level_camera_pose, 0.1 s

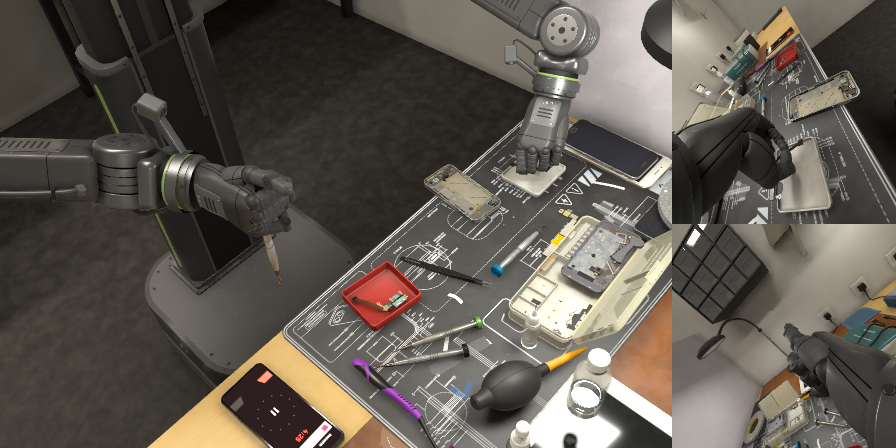R -81 476 486, 94 5 34, 34 0 -94, 0, tips 46 84 65, 19 39 47, 4 38 45, -11 35 39, -24 37 53. L 207 735 725, 0 100 0, 44 0 90, 0, tips 15 -33 91, 16 -44 92, 5 -37 58, -8 -33 52, -18 -33 47. Base. Camera 763, -8 75 66, 99 11 0
R480619371594505534534500406000t500500500i500500500m500500500r500500500l500500500 L552684431500600500544500590000t500500500i500500500m500500500r500500500l500500500 B500500500

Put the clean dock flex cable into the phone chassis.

Ri501502500m500502500r500501499l500501500 L546682428t500497499i500503499m500500501
